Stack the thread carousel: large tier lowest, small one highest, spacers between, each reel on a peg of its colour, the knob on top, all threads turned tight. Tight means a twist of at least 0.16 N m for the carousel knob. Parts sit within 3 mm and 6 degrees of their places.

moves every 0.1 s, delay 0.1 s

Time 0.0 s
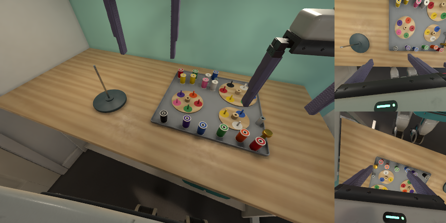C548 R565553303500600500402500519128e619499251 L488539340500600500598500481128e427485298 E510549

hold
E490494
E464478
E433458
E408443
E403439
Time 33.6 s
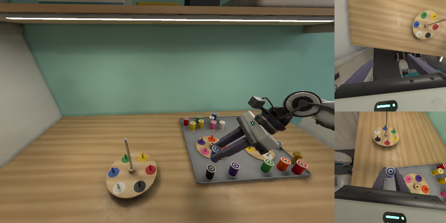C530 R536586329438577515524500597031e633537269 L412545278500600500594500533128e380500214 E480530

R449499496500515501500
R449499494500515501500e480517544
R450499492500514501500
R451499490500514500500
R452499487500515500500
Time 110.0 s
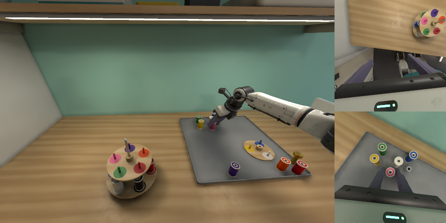C530 R569609404481588543591500541042e608548304 L412545278500600500594500533128e380500214 E480530

R500500500500500500481
hold
hold
R500500500
hold
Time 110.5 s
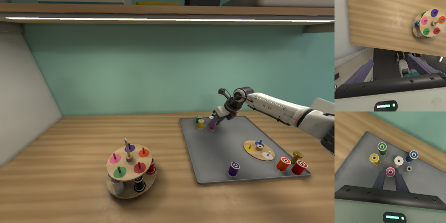C530 R569609404481588543591500541030e608548304 L412545278500600500594500533128e380500214 E480530

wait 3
R500493500
R498485499500499500500
R489477493500496500500
R477472487500493500500
R466473480500489500500
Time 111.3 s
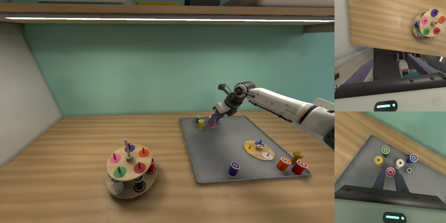C530 R564600401478588542589500546030e609546304 L412545278500600500594500533128e380500214 E480530

R458475476500486500500
R456477474499485500500e497491503
R455477473499484500500
R455477474499484500500
R456478474499485500500
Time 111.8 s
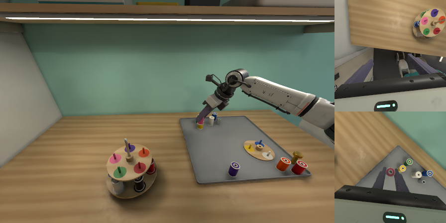C530 R540586387468588534572499569030e607542306 L412545278500600500594500533128e380500214 E480530

R455480473500485501500
R454481472500485501500
R455482473499485500500
R454483473499485500500
R454485472500485500500e478492512
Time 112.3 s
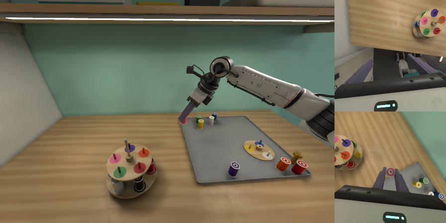C530 R514576372460589523549500587030e598539312 L412545278500600500594500533128e380500214 E480530

R454487471500485500500e477490511
R454488471500485501500
R453489471500485501500
R453491471500485500500
R453495472500485500500
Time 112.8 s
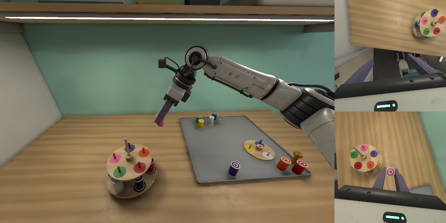C530 R488569356455589511522500598030e582534319 L412545278500600500594500533128e380500214 E480530

R453499472500489501500
R453503472500493501500
R456507474
R461509478
R472508484
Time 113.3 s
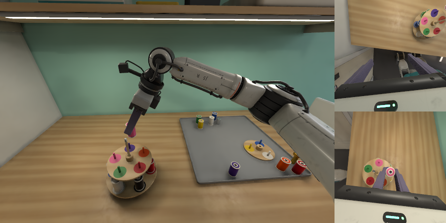C530 R463571342454589505510500599030e564534322 L412545278500600500594500533128e380500214 E480530

R483506491
R493503496
hold
R500500500
hold
R499500499
R497502494
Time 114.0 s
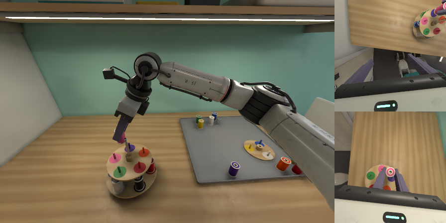C530 R458573339453588505510500599030e561534322 L412545278500600500594500533128e380500214 E480530

R493503489
R490505484
R489507482
R492507486
R495507492
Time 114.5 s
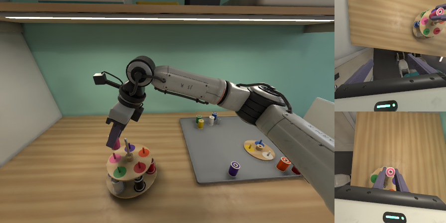C530 R454576332453588505510500599030e558535322 L412545278500600500594500533128e380500214 E480530

R498508496
R499510498
R500514500
R500518500
R500516500
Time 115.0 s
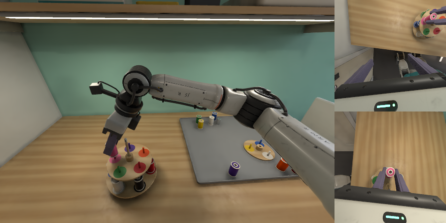C530 R453582330453588505510500599030e558539322 L412545278500600500594500533128e380500214 E480530

R500510501500500500512
R501505501
hold
R500500500
hold
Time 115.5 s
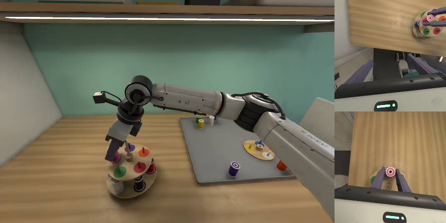C530 R453586330453588505510500599042e558540322 L412545278500600500594500533128e380500214 E480530

hold
R500493500
R502485500
R511475499
R524470498
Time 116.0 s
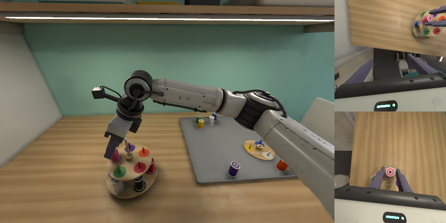C530 R455579330453588505510500599042e560537322 L412545278500600500594500533128e380500214 E480530

R539477498500501499500
R549489499499503498500
R553499500499507497500
R555505502499511495500e543496490
R556508502498512494500
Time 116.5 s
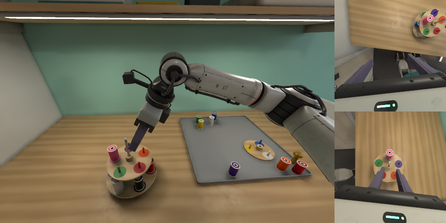C530 R481574330458590510521499598042e582535319 L412545278500600500594500533128e380500214 E480530

R556509501498511494500
R555510501498510495500
R555510502498510495500
R555510502498511495500
R555509501497511495500
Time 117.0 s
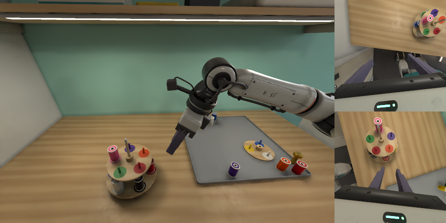C530 R512579331468594515541500591042e605537308 L412545278500600500594500533128e380500214 E480530

R555509501497510495500
R555509502498510495500
R555509501497510495500
R555509501497510495500
R555509501497511495500
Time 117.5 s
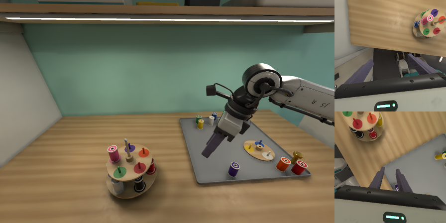C530 R543584331479597515558500581042e623539290 L412545278500600500594500533128e380500214 E480530

R555509501497511496500
R554509501497510496500
R554508501497510496500
R554508500497511496500
R555509500496511496500
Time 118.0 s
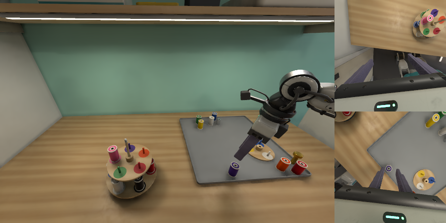C530 R573589331488598513574500568042e633539270 L412545278500600500594500533128e380500214 E480530

R554509500496510496500e508502476
R554509501497510496500e507503479
R554508501497511497500e505502481
R554508500496511497500
R554509500496510497500
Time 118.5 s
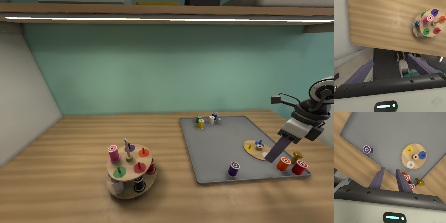C530 R607594331496600506587501550042e636540258 L412545278500600500594500533128e380500214 E480530

R554508500496510497500
R551507500496510497500
R545507500497509497500
R533505500498506498500
R520503501499504498500
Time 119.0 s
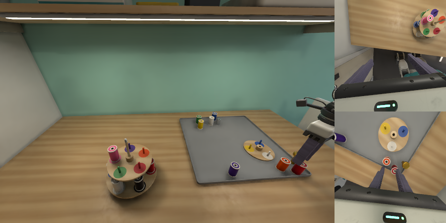C530 R629598330499600500593501536042e636538255 L412545278500600500594500533128e380500214 E480530

R509501501
hold
R500500500500500500500
hold
R500501500
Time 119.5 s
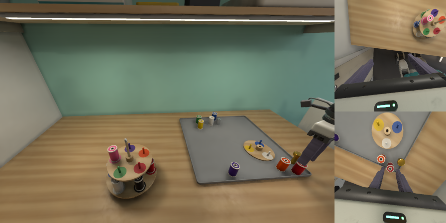C530 R632598330500600500594500535042e636538256 L412545278500600500594500533128e380500214 E480530

R499506501
R499513501e501505500
R499520501e500504500
R500524501
R500520500
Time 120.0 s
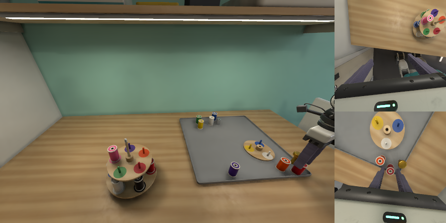C530 R631606331500600500594500535042e636539256 L412545278500600500594500533128e380500214 E480530

R500512500
R500505500
hold
hold
R500500500500500500481
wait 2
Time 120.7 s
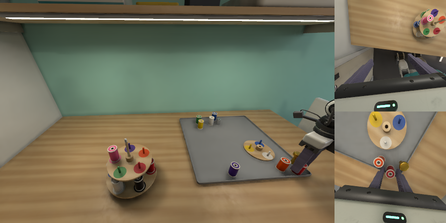C530 R631609331500600500594500535042e636539256 L412545278500600500594500533128e380500214 E480530

hold
hold
hold
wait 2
R500494500
R500485500
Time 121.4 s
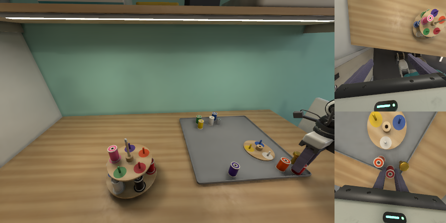C530 R631609331500600500594500535029e636539256 L412545278500600500594500533128e380500214 E480530

R500472500
R498462499
R488459499
R476461498499499500500
R463474497499498500500
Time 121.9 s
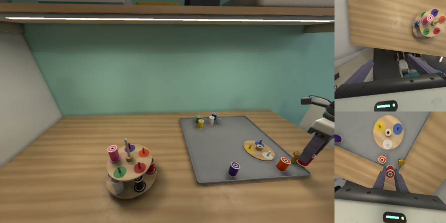C530 R628591331500600500594500535029e636539258 L412545278500600500594500533128e380500214 E480530

R453488496500497500500
R449494496500497500500
R448496496499497501500
R448497496499497501500
R448496496500497501500
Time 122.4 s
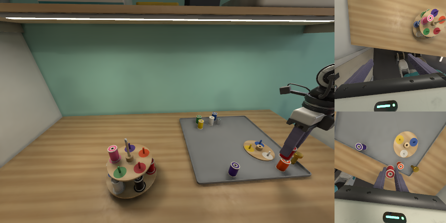C530 R601585329501600500592499540029e634539266 L412545278500600500594500533128e380500214 E480530

R448496495500497501500
R448496495499497501500
R449497496499497501500
R449496497500497501500e482497534 Le500500501
R449496496500497500500
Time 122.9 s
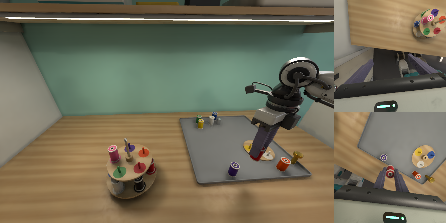C530 R572583326500600499589500545029e626539284 L412545278500600500594500533128e380500214 E480530

R448496496500497500500
R448497496500497501500
R449496496500498501500
R449496496500498501500e465493532
R448496496500497501500e464485528
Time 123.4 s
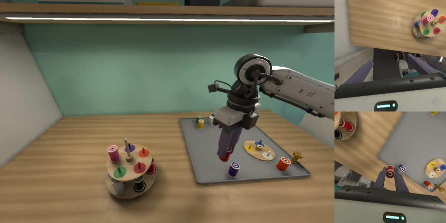C530 R543580324501600500587499549029e609536305 L412545278500600500594500533128e380500214 E480530

R448496496500497501500e460485526
R449496496500497501500e459483522
R449496496500497501500e459482518
R449495496501497501500
R449496495501497501500
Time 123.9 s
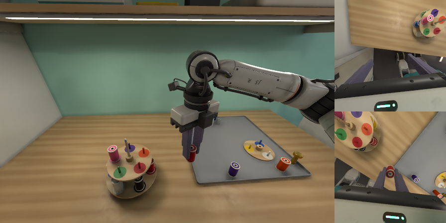C530 R515578322501600499584500554029e584527317 L412545278500600500594500533128e380500214 E480530

R449496496500497501500
R452496496500497501500
R457497497
R469498498501498501500
R482499499
